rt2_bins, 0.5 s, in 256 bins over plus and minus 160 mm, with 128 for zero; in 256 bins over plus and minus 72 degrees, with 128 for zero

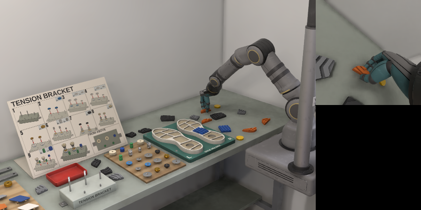R 592 -11 13, 0 0 -100, 94 -35 0, 17, tips 13 23 104, 18 54 105, 4 53 105. Base. Camera -846 1410 844, 73 -57 -37, -63 -78 -4

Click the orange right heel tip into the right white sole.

0 109 142 154 128 128 155 247 128 128 128 128 128 128 128 128 128 128 128 128
